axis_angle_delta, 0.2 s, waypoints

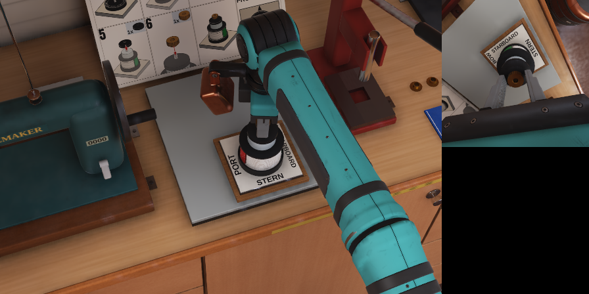R 721 130 157, 0 0 -100, -98 22 0, 35. Camera -4 323 1222, 54 -8 -84, -17 -99 -1

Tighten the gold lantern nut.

position: 0.0 0.0 0.0; rotation: 0.00 0.00 1.00 32.0
